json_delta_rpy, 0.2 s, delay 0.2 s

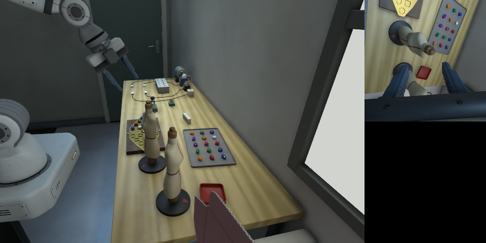R 400 98 361, 46 13 -88, 78 41 47, 55. Base. Camera 490 -572 562, 12 88 -47, 99 -13 1

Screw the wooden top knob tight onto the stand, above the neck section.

{"arm": {"position": {"x": -1.1, "y": -0.3, "z": -0.3}, "rotation": {"roll": 0.0, "pitch": -0.4, "yaw": 0.2}}}
